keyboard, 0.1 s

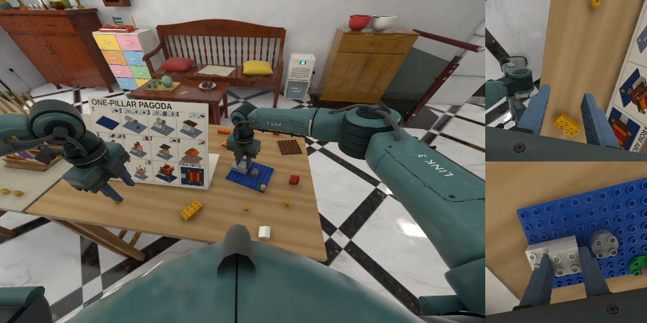R 3 462 430, 0 100 0, 91 0 -42, 31. L -317 361 244, 0 100 1, 18 -1 98, 39. Base. Head -1 46. Camera 507, 0 72 69, 100 0 0

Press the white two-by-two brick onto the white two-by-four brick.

R> f1 x31
